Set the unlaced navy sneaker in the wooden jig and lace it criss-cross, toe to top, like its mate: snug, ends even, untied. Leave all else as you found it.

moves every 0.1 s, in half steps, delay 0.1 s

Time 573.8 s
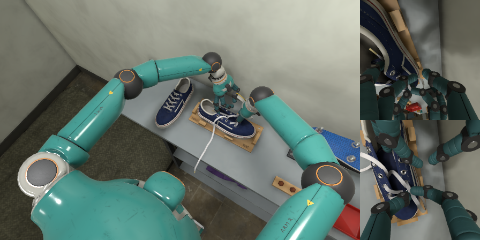C564 R549704349495596527562482576015t500483645i512492633m488537646e567623265 L536703363539591483575480563038t500512646i512426646m488488647e448633342

L500500500i500501501
L500496500i500503501
L500492500i500504502
L500486500
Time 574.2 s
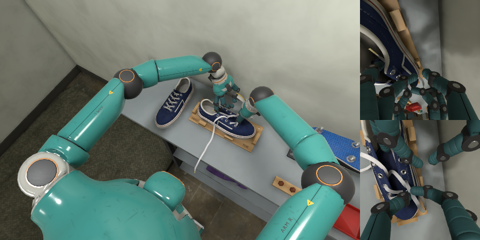C564 R549704349495596527562482576015t500483645i512492633m488537646e567623265 L536702363539591483575480563038t500512646i512426646m488488647e448632342

L500482500
L501474502i500501500
L501470502
L492470498502504503500
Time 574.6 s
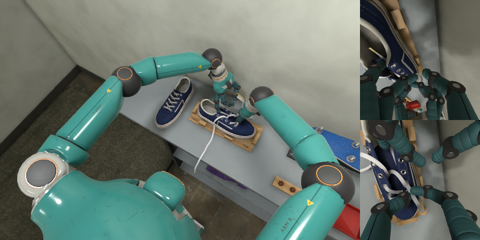C564 R549704349495596527562482576015t500483645i512492633m488537646e567623265 L536697363539591483575480563037t500512646i512428647m488488647e447629343

L477474493505506508500
L454488487510512515500
L437500479513518520500
L433508476514520522500
